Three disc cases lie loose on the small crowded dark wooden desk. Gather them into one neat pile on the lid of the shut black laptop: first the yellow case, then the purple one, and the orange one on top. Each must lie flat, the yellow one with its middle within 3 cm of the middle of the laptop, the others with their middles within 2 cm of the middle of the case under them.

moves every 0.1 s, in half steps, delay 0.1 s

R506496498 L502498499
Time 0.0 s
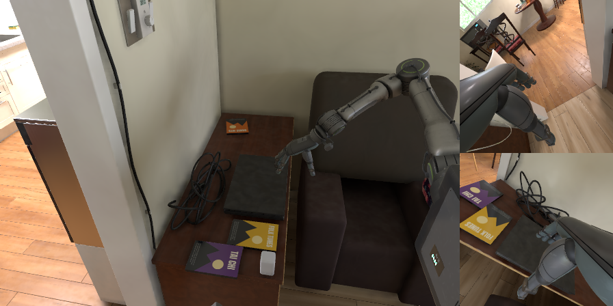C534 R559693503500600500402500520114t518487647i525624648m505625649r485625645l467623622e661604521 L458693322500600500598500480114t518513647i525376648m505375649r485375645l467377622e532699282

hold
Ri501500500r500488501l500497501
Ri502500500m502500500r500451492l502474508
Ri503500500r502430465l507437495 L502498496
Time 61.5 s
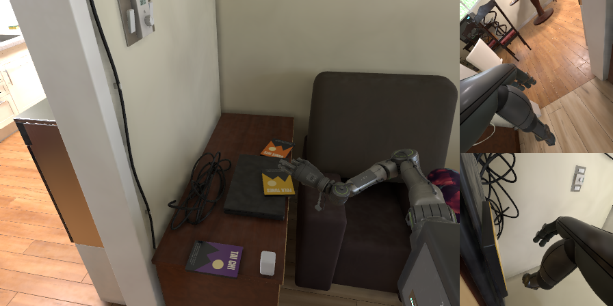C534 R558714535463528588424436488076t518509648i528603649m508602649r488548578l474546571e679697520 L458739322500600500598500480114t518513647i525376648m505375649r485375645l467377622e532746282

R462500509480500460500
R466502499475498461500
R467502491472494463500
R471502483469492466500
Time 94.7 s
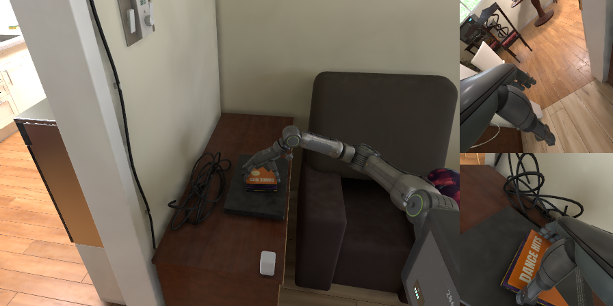C534 R528723529496600497400496509114t518480643i525628646m505628647r486628643l467622623e637695523 L458728322500600500598500480114t518513647i525376648m505375649r485375645l467377622e532734282

R503508498t497516502i500478505m500493501
R503510498
R502510499
R502512499
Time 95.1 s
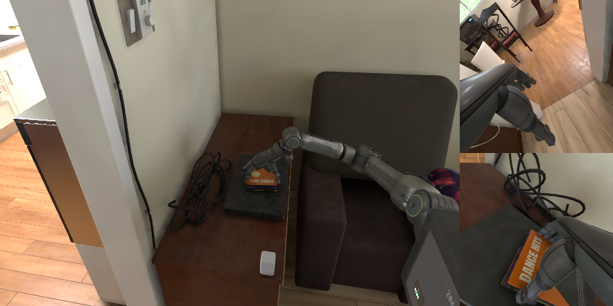C534 R528725529496600497400496509114t518481643i525628646m505629647r486628643l467622623e638696523 L458728322500600500598500480114t518513647i525376648m505375649r485375645l467377622e532734282

R502496499t497518503i499476505m500491501
hold
hold
hold
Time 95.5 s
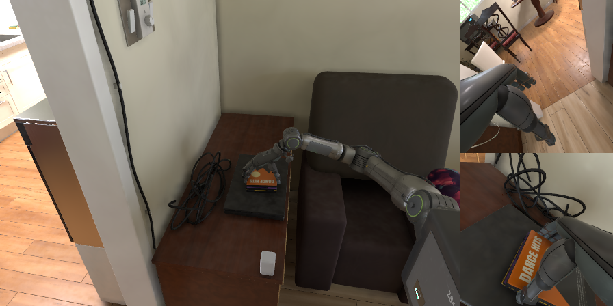C534 R528725529496600497400496509114t518481643i525628646m505628647r486628643l467622623e638696523 L458728322500600500598500480114t518513647i525376648m505375649r485375645l467377622e532734282

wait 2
Rt498510502i500487504m500496501r500495501
Rt500501500i500499500m500499500r500499500
R502494496t500499500i500501500m500501500r500501500
R502490496t500499499i500500499m500500499r500501500l500501499
R501482497t500500499i500500499m500501499r500501499l500502499
R502470499t500500499i500500499m500501499r500501499l500503498
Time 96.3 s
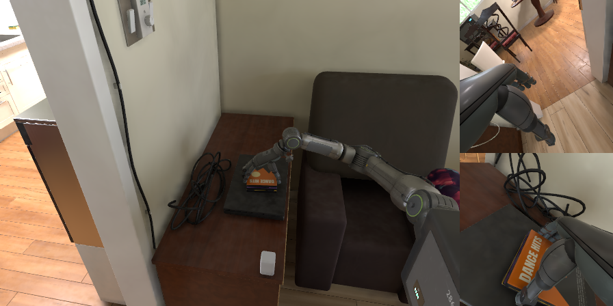C534 R528725529496600497400496509114t519478643i525630645m505630646r485630643l467622622e638696523 L458728322500600500598500480114t518513647i525376648m505375649r485375645l467377622e532734282

R502448499t499496497i500504497m500505497r500504497l500505497
R506428498t505491494i500510493m500509494r500508494l500510493
R509406496t501489494i500512492m500512492r500511492l500514489
R518394495t498492496i500510493m500510493l499513489
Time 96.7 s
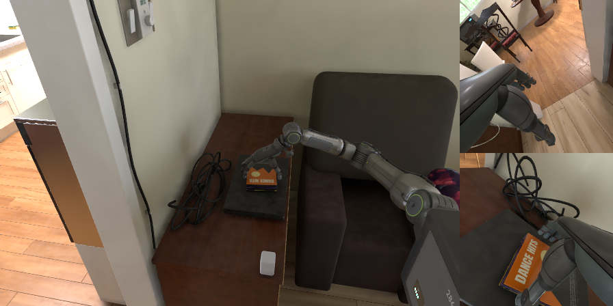C534 R528717529496600497400496509114t519474639i525634642m505635643r485634640l466629619e637691524 L458728322500600500598500480114t518513647i525376648m505375649r485375645l467377622e532734282

R527388493t496496498r500508494
R538390491
R546402490m500501499l500501499
R548418489
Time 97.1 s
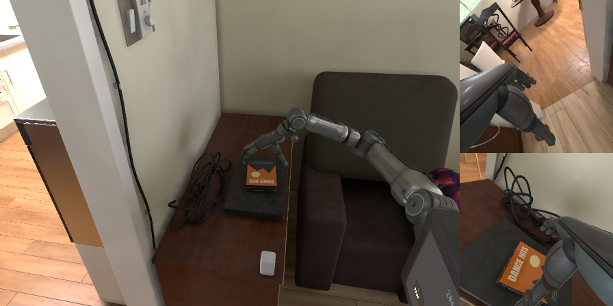C534 R532699528496600497400496509114t518466635i525644635m505644636r485644632l465641608e640677526 L458728322500600500598500480114t518513647i525376648m505375649r485375645l467377622e532734282

R542440490
R533458492
R521476495
hold
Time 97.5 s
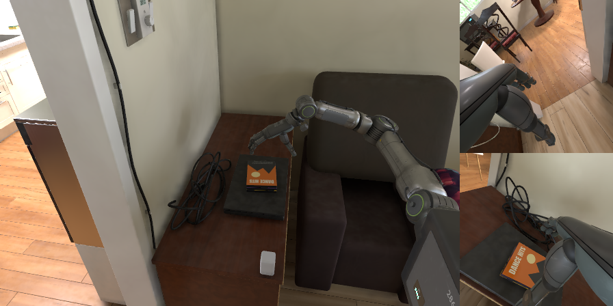C534 R539687526496600497400496509114t518466635i525644635m505645635r485645631l466641608e648661526 L459728322500600500598500480114t518513647i525376648m505375649r485375645l467377622e532734282

hold
hold
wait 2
R505498497
R507498495
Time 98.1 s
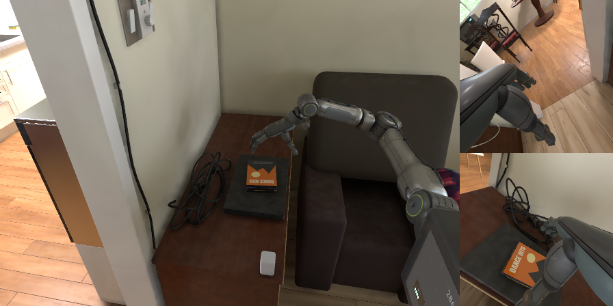C534 R540686526496600497400496509114t518466635i525644635m505645635r485645631l466641608e650659526 L458728322500600500598500480114t518513647i525376648m505375649r485375645l467377622e532734282

hold
hold
hold
hold
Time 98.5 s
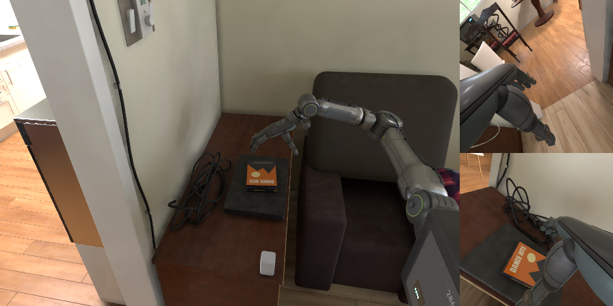C534 R541686526496600497400496509114t518466635i525644635m505645635r485645631l466641608e650658526 L458728322500600500598500480114t518513647i525376648m505375649r485375645l467377622e532734282

hold
hold
hold
hold
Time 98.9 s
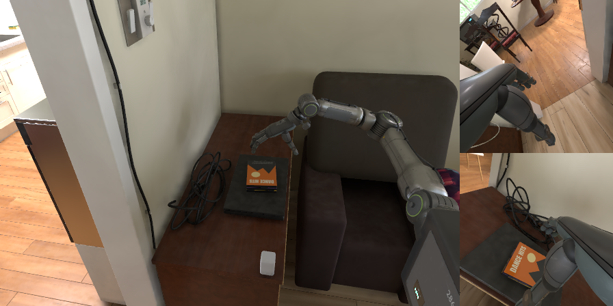C534 R541686526496600497400496509114t518466635i525644635m505645635r485645631l466641608e650658526 L458728322500600500598500480114t518513647i525376648m505375649r485375645l467377622e532734282

hold
hold
hold
hold
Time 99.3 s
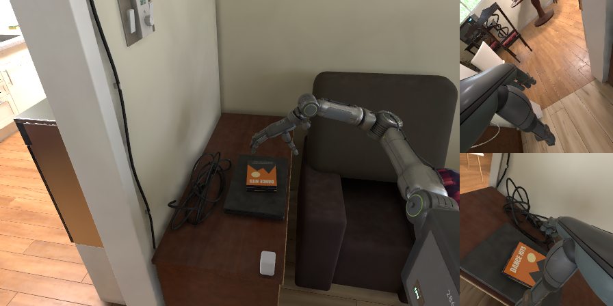C534 R541686526496600497400496509114t518466635i525644635m505645635r485645631l466641608e650658526 L458728322500600500598500480114t518513647i525376648m505375649r485375645l467377622e532734282

done
